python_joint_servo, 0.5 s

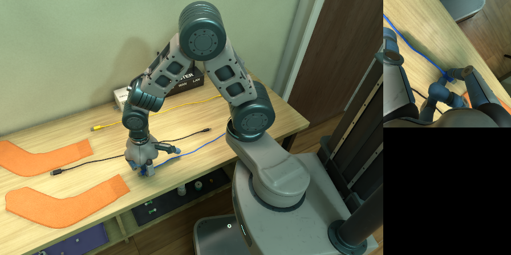R joints 68 -63 25 127 0 28 -29, 430 -183 771, 0 0 -100, 92 40 0, 84, tips 0 -126 136, 14 0 158, 0 -23 98, -14 0 158. Torso joints 535. Base. Camera 371 372 1551, -12 -68 -73, -99 14 2
arm.servo_j([1.193, -1.104, 0.440, 2.215, 0.004, 0.486, -0.504])
arm.gripper.move(0.084)
arm.move_thumb(0.000, -0.126, 0.136)
arm.move_index(0.014, 0.000, 0.158)
arm.move_middle(0.000, -0.023, 0.098)
arm.move_ring(-0.014, 0.000, 0.158)
torso.move(0.535)
base.move(0.000, 0.000, 0.000)

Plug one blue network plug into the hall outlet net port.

arm.servo_j([1.191, -1.101, 0.367, 2.218, 0.004, 0.556, -0.505])
arm.gripper.move(0.083)
arm.move_index(0.007, 0.000, 0.154)
arm.move_ring(-0.007, 0.000, 0.154)
